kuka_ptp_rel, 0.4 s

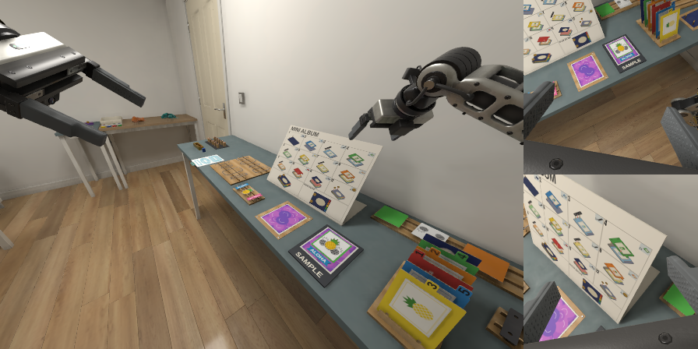R joints 104 62 -77 90 -110 78 35, 583 -386 1116, 71 -10 -70, -15 -99 -1, 110. L joints 95 52 -48 89 -55 91 -51, 440 178 1204, 13 -78 -61, -95 8 -31, 110. Torso joints 345. Base. Camera 131 -11 1247, 88 -10 -46, -12 -99 0

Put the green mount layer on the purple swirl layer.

R: PTP_REL {A1 -8.10, A2 10.66, A3 2.24, A4 -6.42, A5 15.88, A6 -11.82, A7 -30.46}
